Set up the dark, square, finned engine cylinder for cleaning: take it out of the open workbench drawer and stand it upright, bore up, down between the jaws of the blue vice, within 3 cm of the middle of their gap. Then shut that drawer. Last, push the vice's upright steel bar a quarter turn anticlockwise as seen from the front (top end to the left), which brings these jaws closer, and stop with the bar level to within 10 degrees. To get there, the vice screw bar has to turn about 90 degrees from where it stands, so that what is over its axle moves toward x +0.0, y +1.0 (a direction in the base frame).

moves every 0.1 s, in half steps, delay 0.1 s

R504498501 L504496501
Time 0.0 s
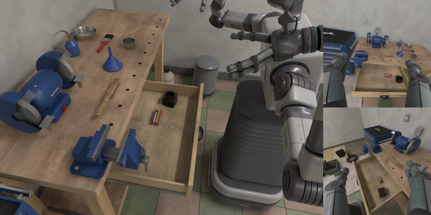C545 R528598501445543428421503562126t500425646i512574647m488574647e590650592 L548582380410535526524488596126t500575645i512426647m488426647e595642318

hold
Le489502503
hold
Le484500505
hold
Lt500499500i500501500m500501500e479504506
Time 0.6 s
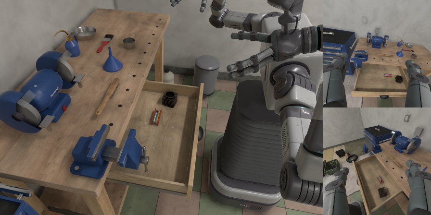C545 R528598501445543428421503562126t500425646i512574647m488574647e590650592 L548582380410536527524488596126t500575645i512426647m488426647e593642319

L501508511498504499500t500494500i500506500m500506500
L500522527496508499500t500488500i500512500m500512500
L494544546493514496500t500488500i500512500m500512500
L493558563492520493500t500490500i500510500m500510500
L490570572490526493500t500494500i500504500m500504500
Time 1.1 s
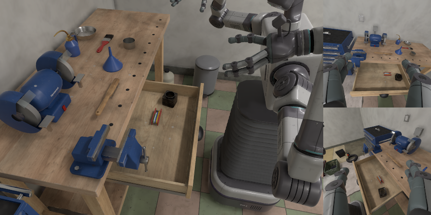C545 R528598501445543428421503562126t500425646i512574647m488574647e590650592 L547587385412538530529490595111t500565646i512437647m488437647e589645321

L490574577488528492500t500501500i500501500m500501500
L490576579488528492500t500496502i500508501m500508501
L489578580488528492500t500503500i500502500m500502500
L490574579488528492500t500498500
L489576580488530490500t500486500i500509500m500509500
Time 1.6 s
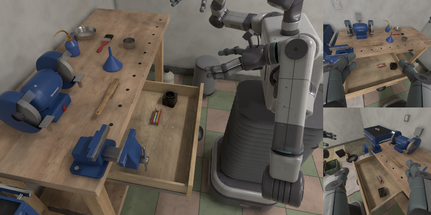C545 R528598501445543428421503562126t500425646i512574647m488574647e590650592 L544608405424547545550497587098t500559647i512445647m488445647e586655324

L488576578488528490500t500498499i500498499m500498499
L488578578488528492500t500493500i500505500m500505500e494508505
L488576578490524493500t500506499i500494500m500494500e494490498
L488574578490522493500i500496500m500496500e499458489
L487564567490518493500t500505499
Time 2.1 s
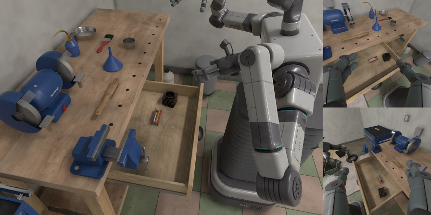C545 R528598501445543428421503562126t500425646i512574647m488574647e590650592 L540629426442558556570501572090t500554646i512447647m488447647e585657325

R504496501 L491544548493512496500
L493534534497506497500e506434489
L493530529497504497500e482468503
L491532529497504495500e458514520
L488546544495504494500
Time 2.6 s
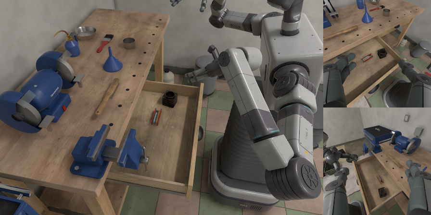C545 R528598501445543428421503562126t500425646i512574647m488574647e590650592 L538642439451565558577501564099t500558645i512443647m488443647e585641321

L484568562492504491500
L483578574490502491500
L481582578488498490500
L483580574488494490500
L479578571490488491500
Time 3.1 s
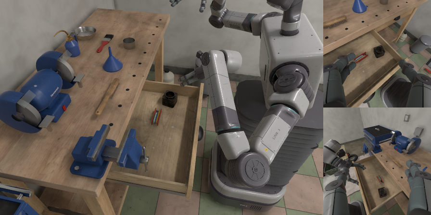C545 R528598501445543428421503562126t500425646i512574647m488574647e590650592 L533660455457572554578499562099t500558645i512443647m488443647e563659339

L478580569490482491500
L476582570490478491500
L472582567492472491500
L471582564492468491500
L473574559492466491500
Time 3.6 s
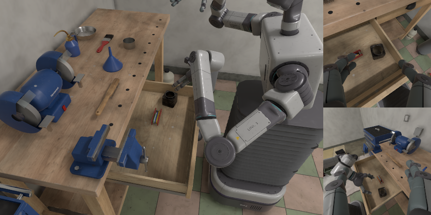C545 R528598501445543428421503562126t500425646i512574647m488574647e590650592 L526682473456580541567499575099t500558645i512443647m488443647e550671363

L475564551494464494500
L482548538495470496500
L488532524497478497500
L494516511498488499500e493498521
L499504502500496500500
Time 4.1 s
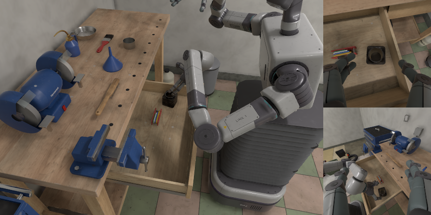C545 R528598502445543428421503562126t500425646i512574647m488574647e590650592 L520698485452585523544500590099t500558645i512443647m488443647e546677382

hold
hold
hold
hold
L503496497
hold
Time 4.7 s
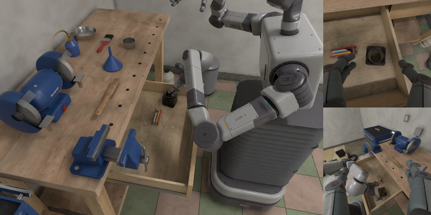C545 R528598502445543428421503562126t500425646i512574647m488574647e590650592 L520699486452585522542500591099t500558645i512443647m488443647e546676382

hold
hold
L496512501t500492500i500503500m500503500
L489532501i500504500m500504500
L484552503
L480560504500502500500t500499500i500504500m500504500
